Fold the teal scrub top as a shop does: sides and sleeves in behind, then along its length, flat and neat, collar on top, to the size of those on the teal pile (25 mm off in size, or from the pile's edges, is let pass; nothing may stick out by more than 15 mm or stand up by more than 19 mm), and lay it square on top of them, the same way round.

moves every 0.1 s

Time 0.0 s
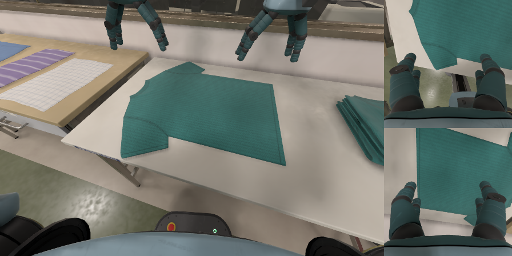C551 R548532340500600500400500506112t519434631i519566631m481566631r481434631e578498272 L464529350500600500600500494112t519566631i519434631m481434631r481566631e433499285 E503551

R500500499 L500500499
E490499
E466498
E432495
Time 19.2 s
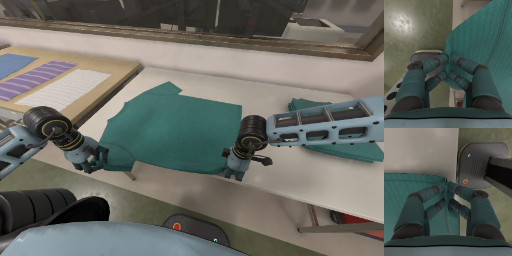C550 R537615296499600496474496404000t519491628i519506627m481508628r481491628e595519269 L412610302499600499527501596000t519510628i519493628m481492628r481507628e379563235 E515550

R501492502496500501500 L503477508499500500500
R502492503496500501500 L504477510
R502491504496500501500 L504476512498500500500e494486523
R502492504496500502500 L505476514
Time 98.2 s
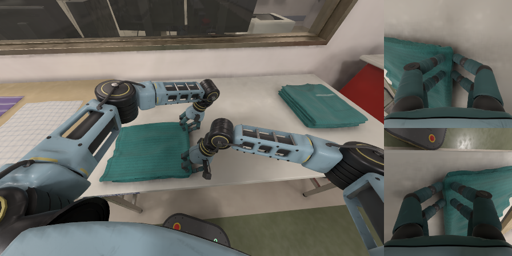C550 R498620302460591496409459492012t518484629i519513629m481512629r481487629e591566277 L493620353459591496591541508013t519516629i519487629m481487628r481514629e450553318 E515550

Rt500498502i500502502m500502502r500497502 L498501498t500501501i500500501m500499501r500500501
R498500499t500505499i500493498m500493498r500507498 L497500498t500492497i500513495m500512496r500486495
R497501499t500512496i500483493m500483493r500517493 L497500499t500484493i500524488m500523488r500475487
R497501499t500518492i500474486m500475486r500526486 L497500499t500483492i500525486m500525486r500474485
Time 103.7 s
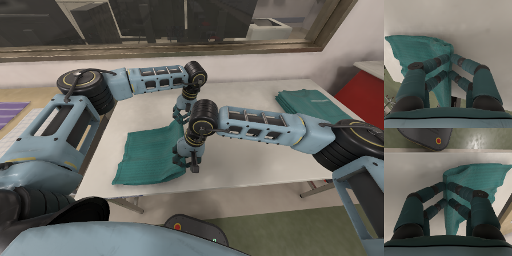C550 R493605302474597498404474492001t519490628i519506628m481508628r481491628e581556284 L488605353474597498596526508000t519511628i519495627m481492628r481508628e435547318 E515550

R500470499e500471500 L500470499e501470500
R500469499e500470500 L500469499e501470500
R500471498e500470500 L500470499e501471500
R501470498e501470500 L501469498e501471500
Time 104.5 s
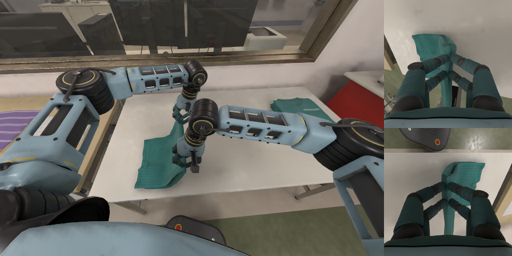C550 R493605301474597498404474492001t519490628i519506628m481508628r481491628e581556283 L488605353474597498596526508000t519511628i519495627m481492628r481508628e435546318 E515550

R500477499e500477500 L500477499e501477500
R500480499e500479500 L500480499e501479500
R500486499e501484499 L500485499e502484500
Le503491501
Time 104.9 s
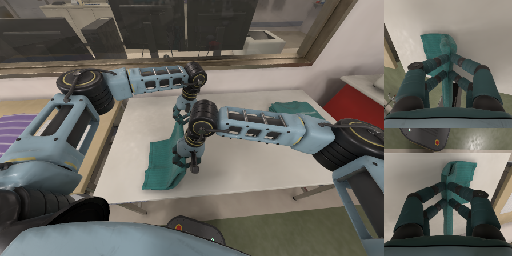C550 R493606301474597497404474492001t519490628i519506628m481508628r481491628e581556284 L488606353474597498596526508000t519511628i519495627m481492628r481508628e435546318 E515550

hold
hold
hold
L501499498
hold
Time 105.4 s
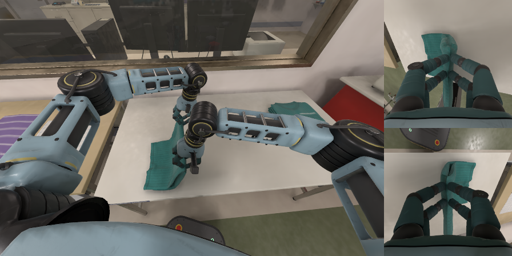C550 R492607301474597497404474492001t519490628i519506628m481508628r481491628e580556283 L488607353474596498596526508000t519511628i519495627m481492628r481508628e435546318 E515550

hold
hold
L500499499
hold
R501499498
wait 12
R500497499501499500500 L500497499500500499500
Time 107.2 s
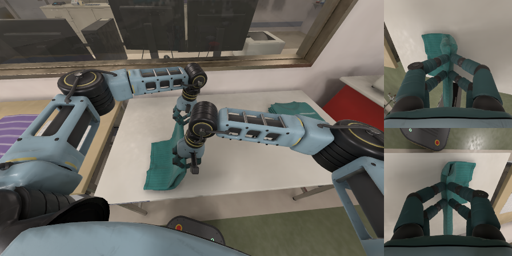C550 R493607301474597498404474492001t519490628i519506628m481508628r481491628e581556283 L488607353474597498596526508000t519511628i519495627m481492628r481508628e435546318 E515550

R500495499 L500495499
R500491499501500499500 L500491499500499498500
R500488498500500498500 L500488498500499498500
R499483498500500497500 L499483498500500497500
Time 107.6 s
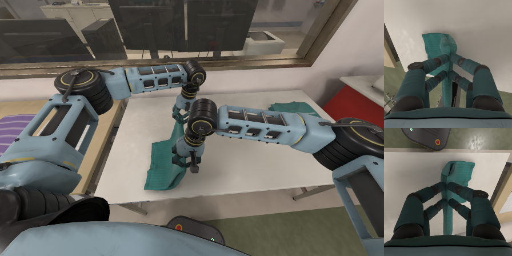C550 R492604301475597498403475491001t519490628i519506628m481508628r481491628e580554284 L488604353476597498597524509000t519511628i519495627m481492628r481508628e434546318 E515550

R499480499500500497500 L499480498500500497500
R499476498501500497500 L498476499500500497500
R499474498501500496500 L499473499500500496500
R499470498501500496500 L499470499500500496500
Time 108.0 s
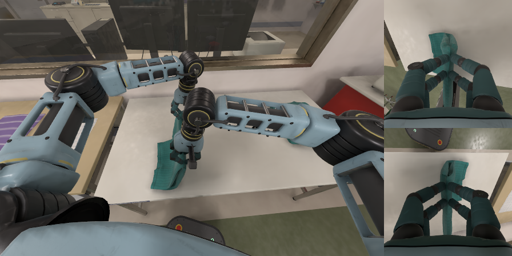C550 R492597301479598499403479491001t519489628i519506628m481507628r481491628e578550284 L487597353480598498598520509000t519511628i519495627m481492628r481508628e432543317 E515550

R498469498500500495500 L498468498501500496500
R498466498500500495500 L498466498501500495500
R498465498500500495500 L498465498501500495500
R498464498501500495500 L498464499500500495500
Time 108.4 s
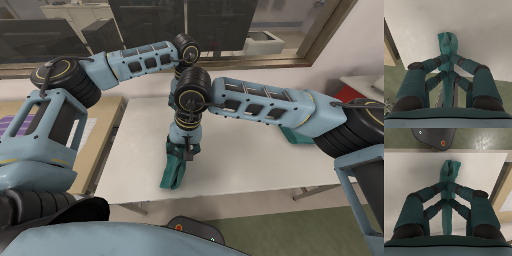C550 R492587301484599499402484491000t519489628i519506628m481507628r481491628e574544285 L487588353485599499598515509000t519511628i519495627m481492628r481508628e429539316 E515550

R498464498501500495500 L498464499500500495500
R498464498501500495500 L499463499500500495500
R499464498500500495500 L498464498501500495500e497482496
R500465498500499494500e487473497 L499464499501499495500e497478494
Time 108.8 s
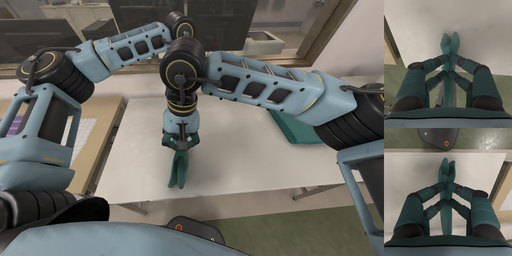C550 R491575301490600499401490491000t519489628i519506628m481507628r481491628e570537285 L486575353491600499599509509000t519511628i519495627m481492628r481508628e427535315 E515550

R502466500501498494500e489468494 L499466499501498495500e497479494
R505468501501497494500e492465491 L500467500500497494500
R509470503501496494500e495466489 L500469501500495494500
R513472504501494494500e499469488 L501472503501494494500
